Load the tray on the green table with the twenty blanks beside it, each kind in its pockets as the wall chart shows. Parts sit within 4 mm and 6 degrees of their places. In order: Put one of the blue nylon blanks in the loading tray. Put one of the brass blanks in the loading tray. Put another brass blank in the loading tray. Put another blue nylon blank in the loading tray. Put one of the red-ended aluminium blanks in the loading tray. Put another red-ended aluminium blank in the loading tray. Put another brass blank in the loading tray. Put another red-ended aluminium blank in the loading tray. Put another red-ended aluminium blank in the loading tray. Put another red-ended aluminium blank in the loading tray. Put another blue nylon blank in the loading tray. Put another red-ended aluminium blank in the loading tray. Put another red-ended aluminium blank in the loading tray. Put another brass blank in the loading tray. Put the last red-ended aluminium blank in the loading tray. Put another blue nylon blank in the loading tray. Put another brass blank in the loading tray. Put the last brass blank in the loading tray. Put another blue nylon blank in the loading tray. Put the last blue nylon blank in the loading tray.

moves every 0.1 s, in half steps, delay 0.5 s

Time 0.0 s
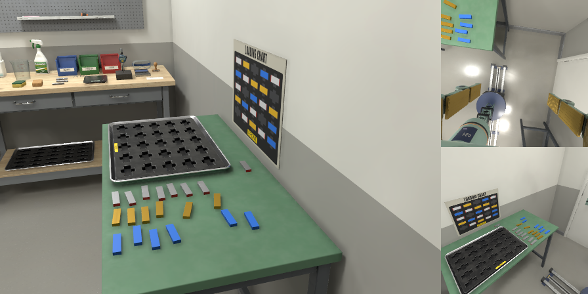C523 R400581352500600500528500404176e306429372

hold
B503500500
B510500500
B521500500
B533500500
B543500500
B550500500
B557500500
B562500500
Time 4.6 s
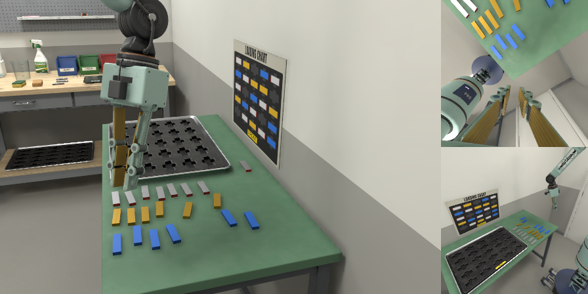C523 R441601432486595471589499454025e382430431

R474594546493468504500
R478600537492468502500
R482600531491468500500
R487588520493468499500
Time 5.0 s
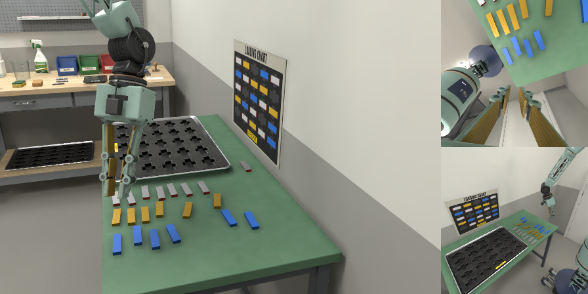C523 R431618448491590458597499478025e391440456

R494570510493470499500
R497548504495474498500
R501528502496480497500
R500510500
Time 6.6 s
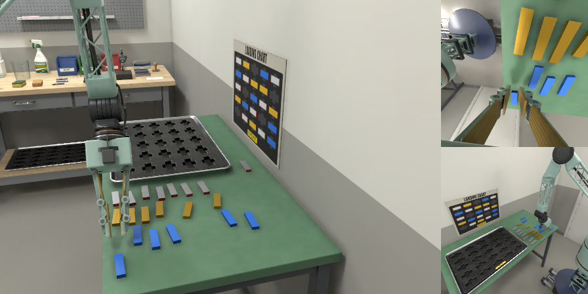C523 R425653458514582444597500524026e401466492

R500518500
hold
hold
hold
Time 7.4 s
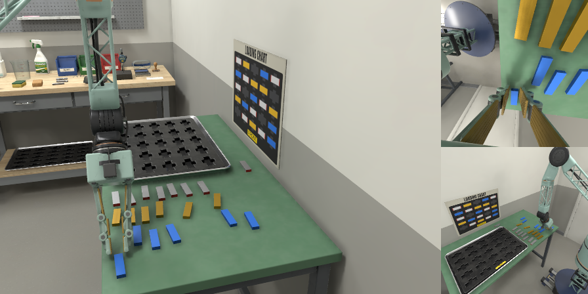C523 R427658449514582444597500525029e409471490

R500478500
hold
R500494500
hold
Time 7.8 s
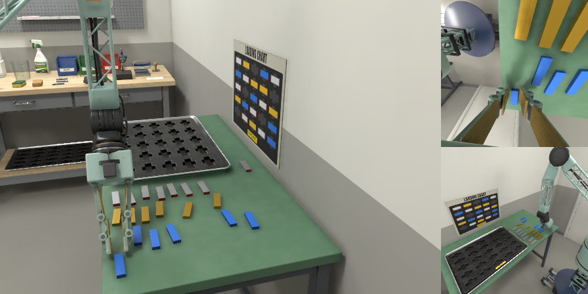C523 R428657449514582444597500525029e408469489

R500500500
hold
hold
R505502484500496500500
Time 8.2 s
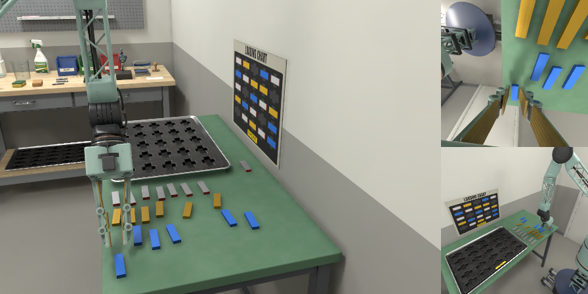C523 R427653449514582445597500525029e406466487

R511502468500494500500
R513504458500494500500
R512504461500494500500
R512504461499492498500
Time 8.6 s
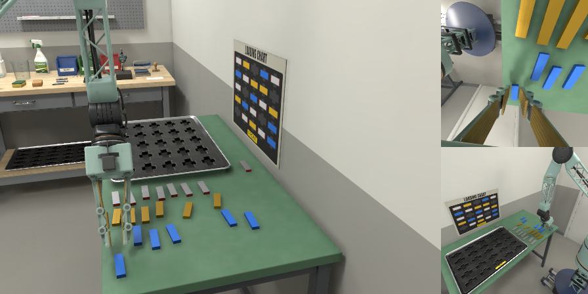C523 R427653449514582444597500525029e406466488

R513504462499492498500
R506510477
R502516490
R500518500
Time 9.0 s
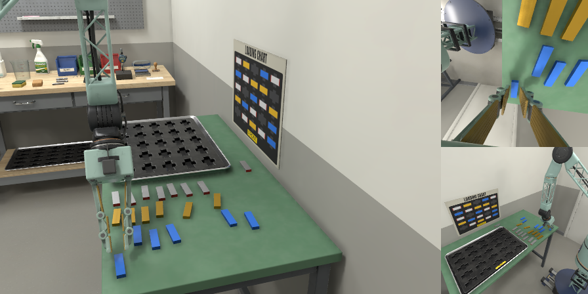C523 R429654444515582445596500527029e409466484

R500516500
hold
hold
hold
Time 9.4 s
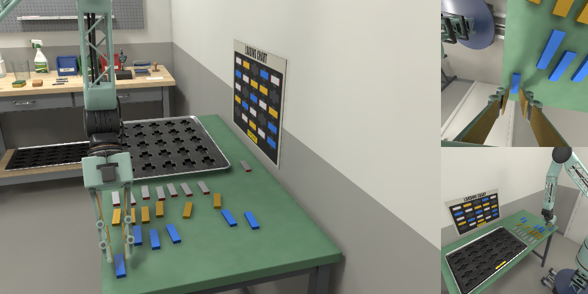C523 R432655437518582446595500532029e414468481

hold
R500500500500500500480
hold
hold
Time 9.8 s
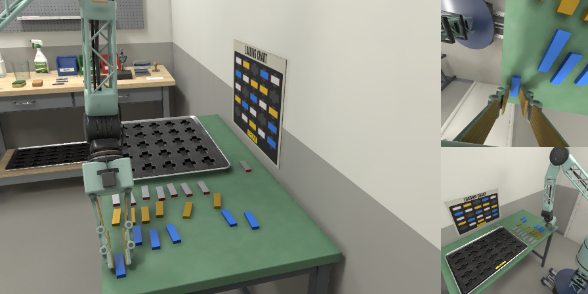C523 R432658437518582445595500532029e415471482

hold
hold
hold
R500498500
R501486502
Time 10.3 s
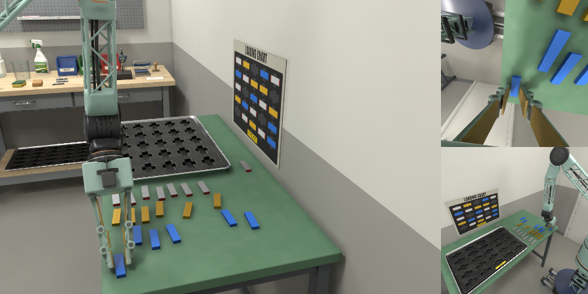C523 R432658437518582445595500532026e415471482

R500470504
R495450521
R492442542
R486452571
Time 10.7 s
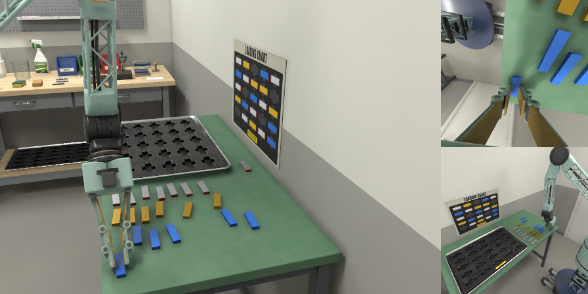C523 R432658437518582445595500532020e415471482

R484472595498502501500
R482490609
R482498612
R482504612501502502500
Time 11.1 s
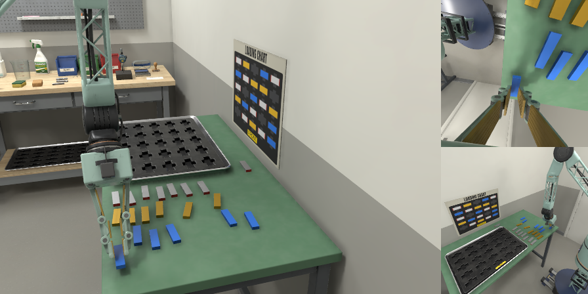C523 R431650440519582446595499532020e410465480

R480504613
R480502613
R481502610503502501500
R482502612
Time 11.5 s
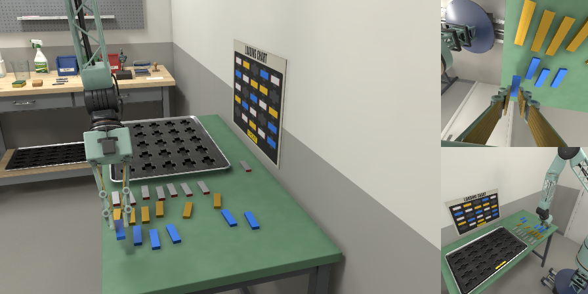C523 R427645459519581445595500532020e397460488

R482504612
R482504612
R482504612503502501500
R482502612
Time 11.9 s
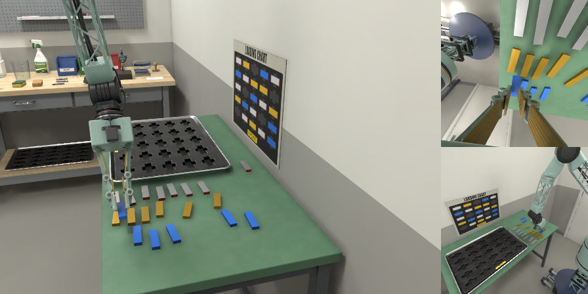C523 R423645485518581444595500531020e386464502

R482504612
R480504613
R480504613
R482502612503502501500
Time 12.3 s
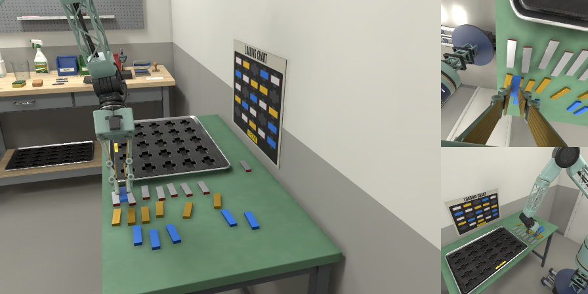C523 R419645505518581444595500530020e380468510

R482502612
R483506611
R482510607502500499500
R484522590
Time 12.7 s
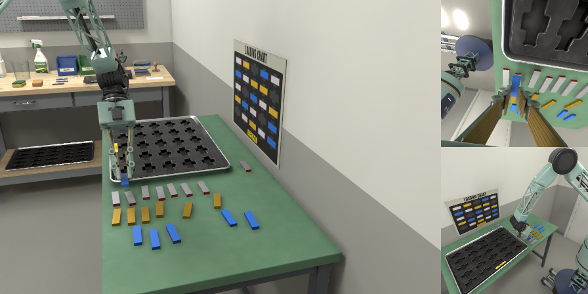C523 R415645529517581444596500529020e374474520

R489532568502500499500
R494534538
R499528516
R499516503
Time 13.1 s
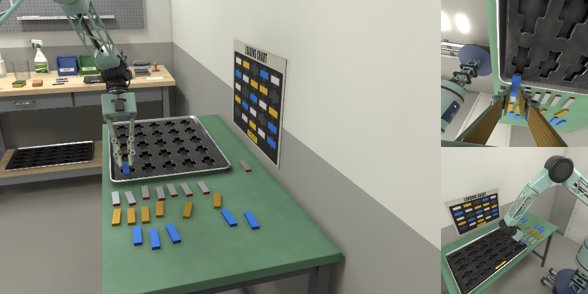C523 R410645552516581444596501528020e369483529

hold
R500500500
hold
hold
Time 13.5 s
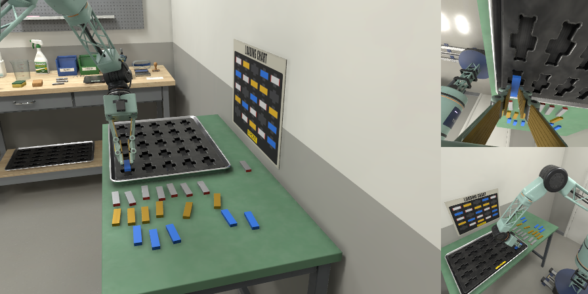C523 R408651564516581443596500528020e367494538

R502508499
R503518501
R503528501
R500530500
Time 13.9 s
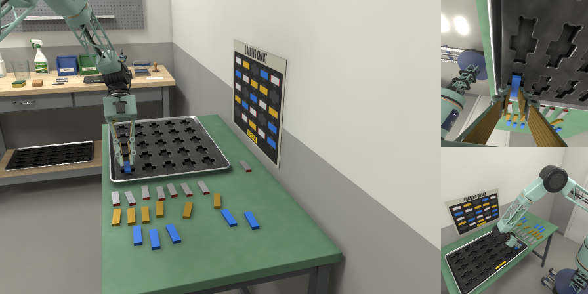C523 R408651564516582445596500528020e367493538

R499520498
hold
R500500500
hold
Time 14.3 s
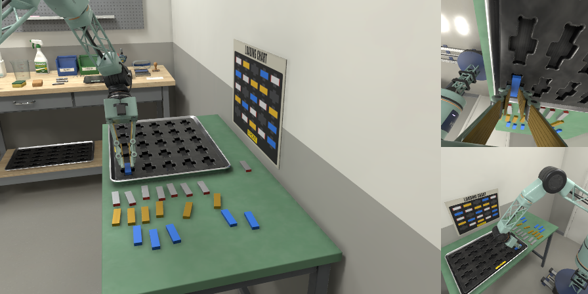C523 R408655564516581444596500528020e368496539

R500500500500500500510
R500500500500500500505
hold
hold
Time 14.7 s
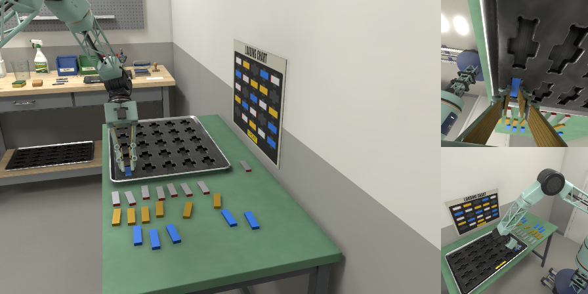C523 R408657564516581444596500528020e368498540

hold
hold
R500498500
R500484500
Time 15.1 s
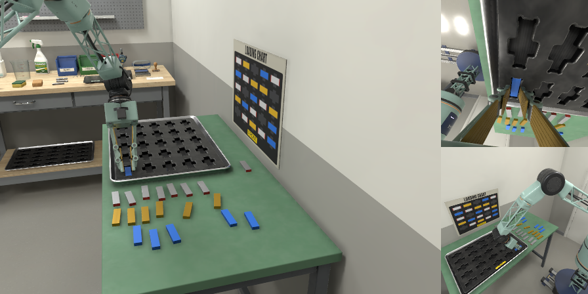C523 R408657564516582444596500528028e368497540

R501468497
R503450487
R507446470500502500500
R516456441
R523476415
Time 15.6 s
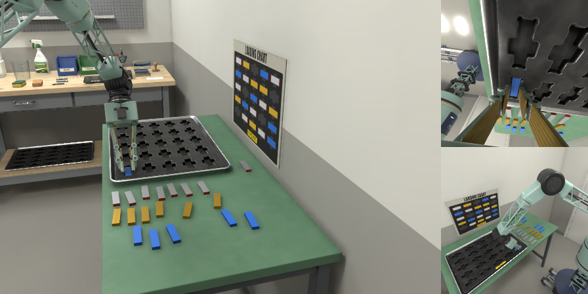C523 R408657564516581444596500528026e368497540

R525492401498502501500
R523496397
R526498398498504501500
R526498398
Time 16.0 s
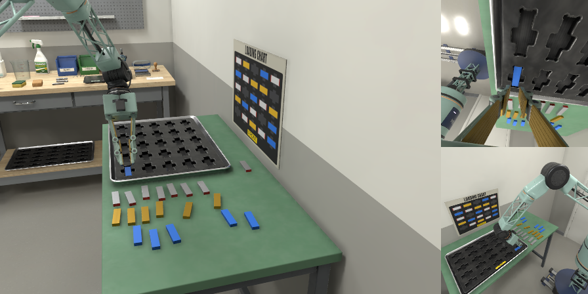C523 R410646558516582445596499527026e368487533

R526500398
R524500399
R524500399497502499500
R526500400
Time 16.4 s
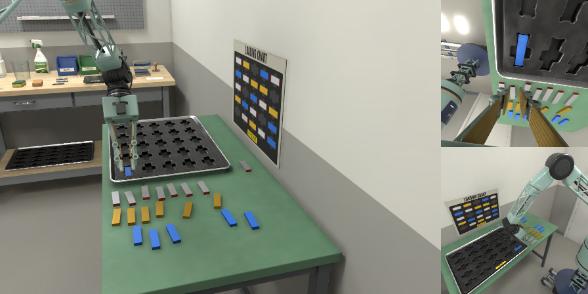C523 R415645539516582445596500527026e372480526

R526506400498502501500
R524512404498502501500
R519524421
R513534445
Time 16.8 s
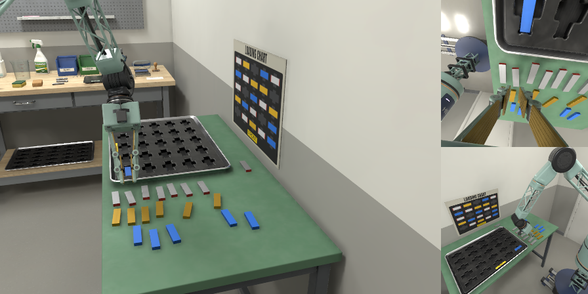C523 R421645516514582445597500525026e380472514

R508534471
R503524487499500498500
R500512500
R500504500
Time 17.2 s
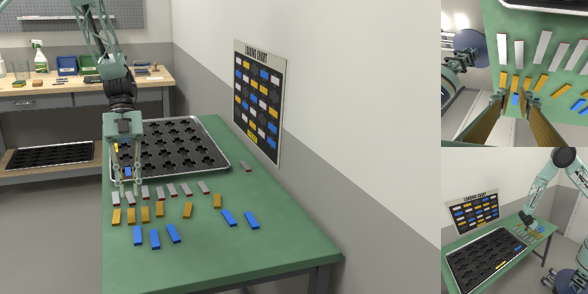C523 R426648496513582445597501524026e389469506

hold
hold
R500510500500500500503
R500522500
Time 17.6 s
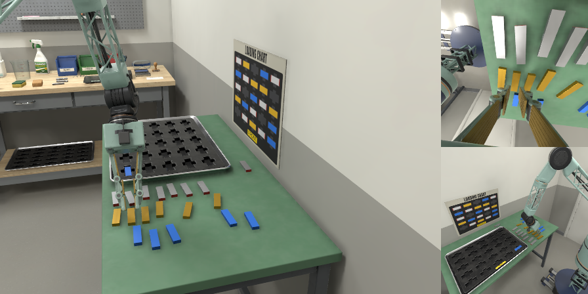C523 R427653492513582444597500523026e392472507

R500526500
R500520500
R500512500
hold
hold
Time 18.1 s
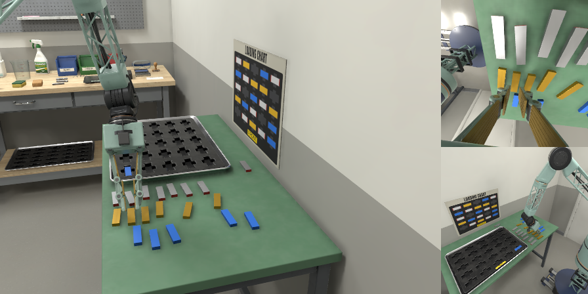C523 R427654492513582444597500524026e393474508

hold
hold
hold
R500500500500500500481
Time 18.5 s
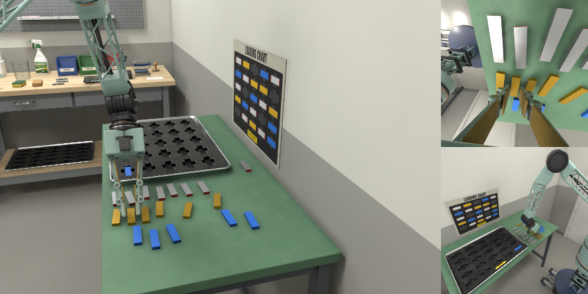C523 R427658492513582444597500523029e394476510

hold
hold
hold
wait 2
R500492500
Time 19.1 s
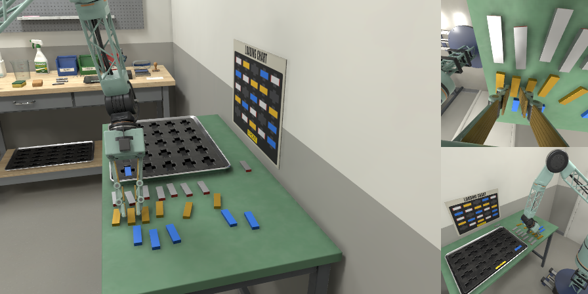C523 R427658492514582444597500524029e394476510

R501476502
R502458513
R507442532
R514444560
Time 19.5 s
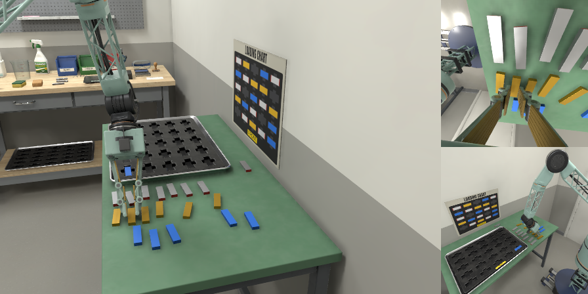C523 R427658492514582444597500524021e394476510

R520462586
R527482605497498499500
R529494613
R527500614
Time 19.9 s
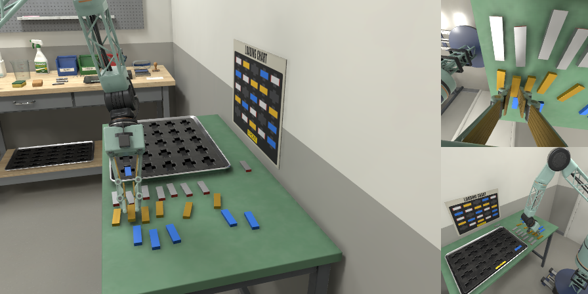C523 R427652494514582445597500524021e390471507

R527502614
R529504613502496499500
R529502613
R529504613
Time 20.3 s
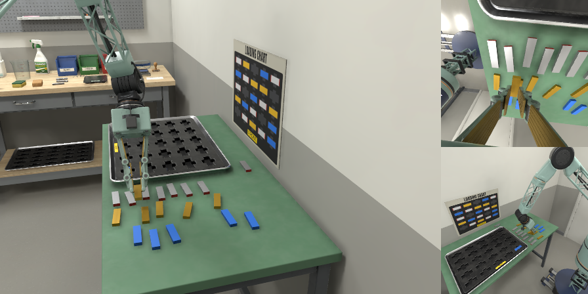C523 R432645512513582444597501524021e388474512

R527502614503496496500
R530504615
R529506613
R525514601502496499500
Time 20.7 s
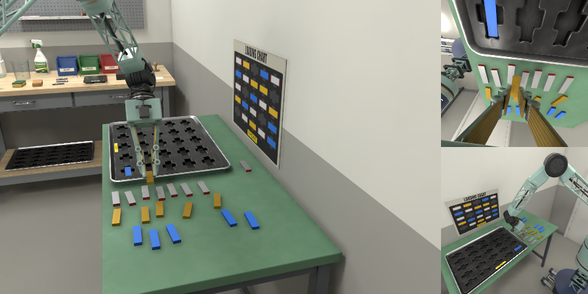C523 R436645533513581444597501525021e387482520

R519528580
R514534551
R509532527
R503520510
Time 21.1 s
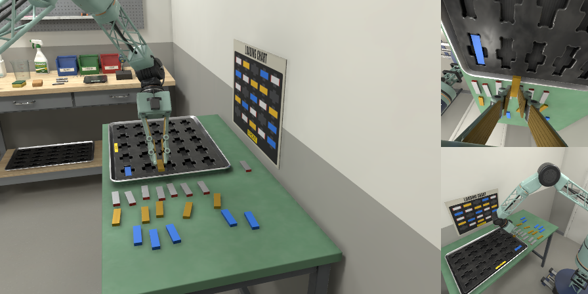C523 R442645559514581444597501526021e387499532

hold
hold
hold
R502508499
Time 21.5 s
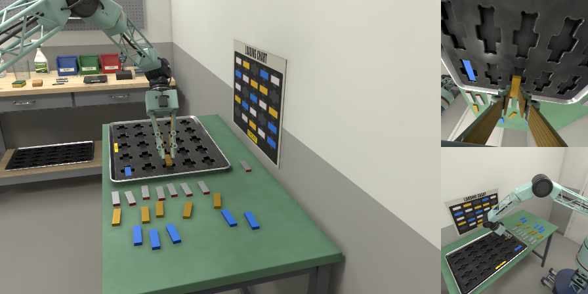C523 R446649574514581444596502527021e388510538

R502516499
R502528499
R500530500
R501520502
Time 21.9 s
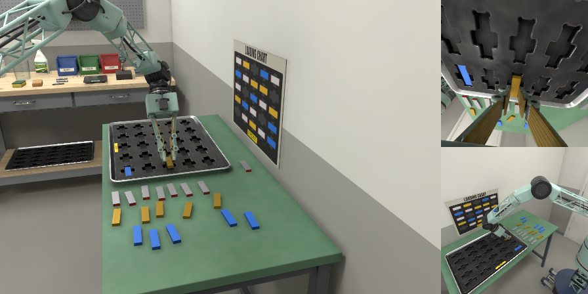C523 R446651575516582445596500528021e388511538

hold
R500500500
R499500498502500499500
hold
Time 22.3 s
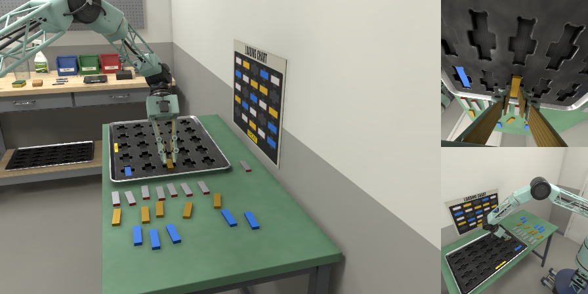C523 R446655575515582445596501527021e389513539

hold
hold
hold
R500500500500500500510
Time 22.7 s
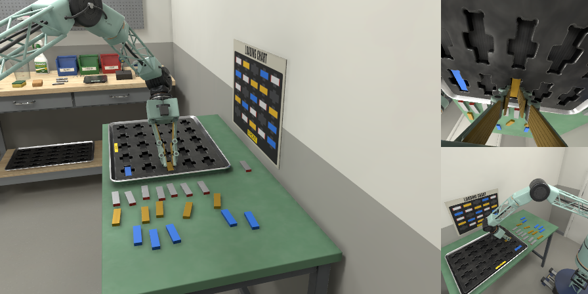C523 R446657575516582445596500528021e389515540

R500500500500500500505
hold
hold
R500492500
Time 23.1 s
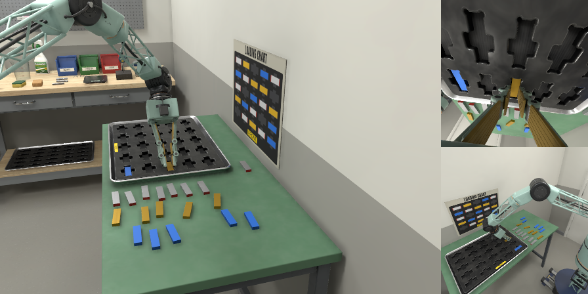C523 R446657575516582445596500527021e389515540

R500476500
R504458494504502500500
R505448484513504503500
R512452461523506506500
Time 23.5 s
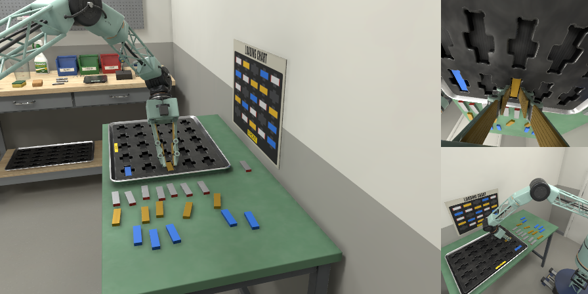C523 R446657575516582445596500527026e389515540

R520464432531508509500
R526480412537510511500
R527492406538512510500
R528496404538512510500
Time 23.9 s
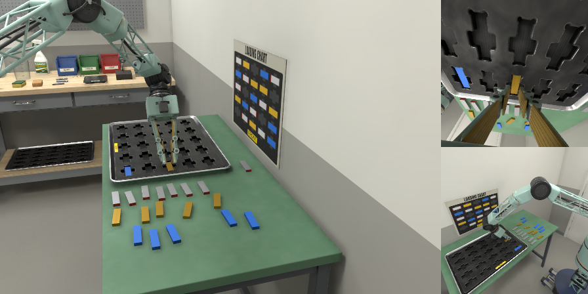C523 R446653575516582446596499527026e388511538

R528496404538510510500
R530496403538510508500
R528498404538510508500
R526500409535510507500
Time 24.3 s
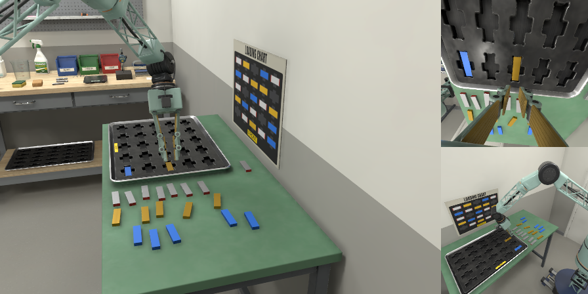C523 R451646560509593465598499522026e395483516

R525498416532510506500
R524498426529508506500
R521500434526506503500
R518500442523506502500
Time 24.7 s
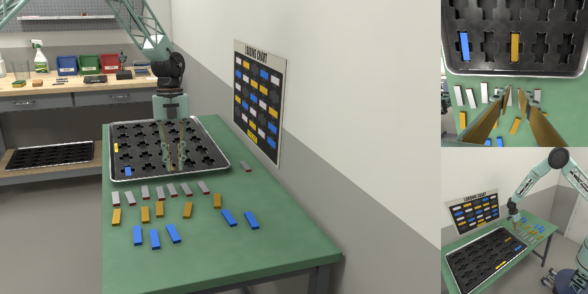C523 R457645540503600491599499515026e404468492

R515500446521506503500
R515502446520506504500
R516506447520504504500
R515508450521504501500
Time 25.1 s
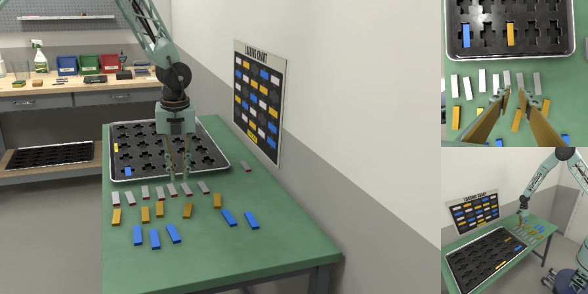C523 R462645523499599514600499508026e412461473

R515510448522506500500
R512514456522506500500
R511522463525506501500
R508528471525506501500
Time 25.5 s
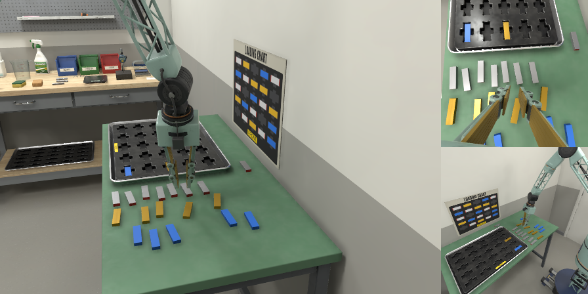C523 R466645512499596528600500504026e418460460

R506526481524506499500
R505520491521504498500
R504512498513504498500
hold
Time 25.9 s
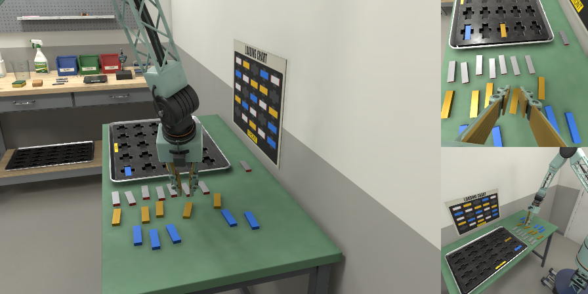C523 R468648502500590543600500500026e427464448

hold
hold
R498510501500500500503
R498520501
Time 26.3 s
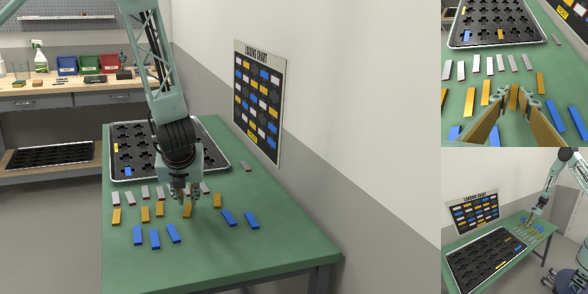C523 R470653499502583556600500496026e436470441

R500526500
R500522500
R500514500
hold
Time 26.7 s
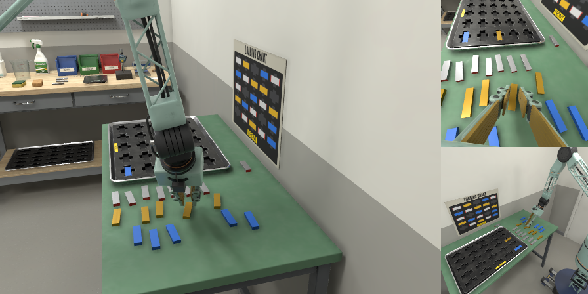C523 R470653499503582557600500495026e436471441

R500500500500500500500
hold
R500500500500500500481
hold
